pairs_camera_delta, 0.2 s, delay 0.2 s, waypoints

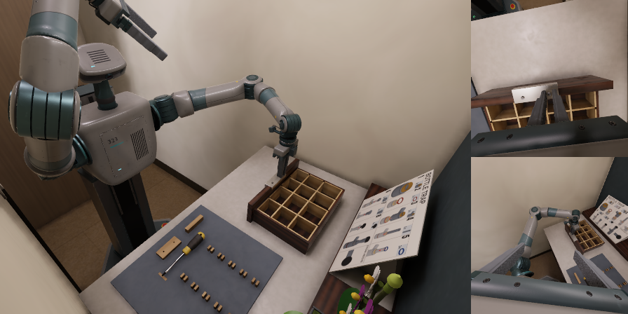R -234 -336 720, 52 32 79, 40 73 -56, 128. L 210 74 1117, -2 80 60, 64 -45 62, 15. Base. Camera 849, 3 -80 -60

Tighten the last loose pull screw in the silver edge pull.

R: position x=+0 y=+0 z=+0 rotation rx=+0.3 ry=-0.1 rz=+0.0 | L: position x=-1 y=+1 z=+0 rotation rx=+0.9 ry=-26.8 rz=-20.1 grip=-1 | base forward=-1 left=+0 turn_left=+0.0
